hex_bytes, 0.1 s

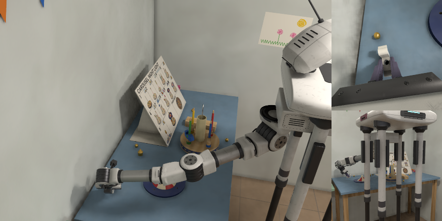R -226 1090 1118, 1 81 58, 100 0 -2, 19. Base. Camera 1912, 1 51 86, 100 -3 0

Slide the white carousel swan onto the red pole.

82F8127C4800800800FCE800800800
